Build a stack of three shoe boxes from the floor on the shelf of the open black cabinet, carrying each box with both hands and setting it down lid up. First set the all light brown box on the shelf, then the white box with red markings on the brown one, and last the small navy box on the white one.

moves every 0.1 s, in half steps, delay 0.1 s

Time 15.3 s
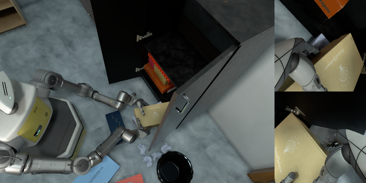C564 R520847356509551585571557458103t509489633i524614634m506613636r489613631e425788273 L525847383567535434465437431104t509510633i525387635m507384635r489385631e399835418

R479436491504490498500 L478436476497496498500i500505501m499511501
R476442489504488498500t500502501 L474444472497496498500i500504501
R473456489503488500500i502492503m501497501 L472454468497496498500m499511501r500504501
R474466488503488500500t500503501 L472464468497496498500
R478476493 L478476473m500511501
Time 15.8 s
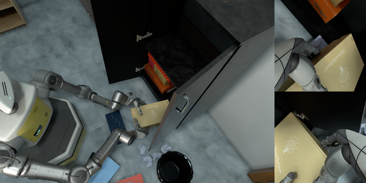C564 R515836351506551586573557462103t509489633i524613634m506612636r489613631e426785262 L519835379570535438468437429104t509510633i524388635m506385635r489386631e398836415

R486486502504492498500m502497500 L489488481m500512502
L496494489496502499500i501502501r500504502
Rt500503501i503492503
Rm501498500 Lm499513501
Lr499505501
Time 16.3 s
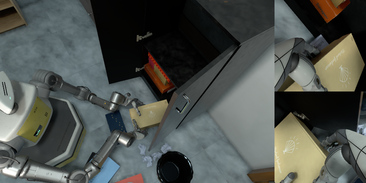C564 R514834349504551586574556463103t509490633i525613635m508612635r489613631e425784257 L517834377571535439469437429104t509510633i525388635m507386635r489386632e397837413

Rm500498500 Lm499513501
L500492490m499513501
R493492509506492499500m499498501 L500490487i500502500
R491486508509490502500i502490503 L495486484m499513502r500504501
R489480504514486505500 L490482480495504496500
R486474502519482508500i502488504 L487476477495506496500
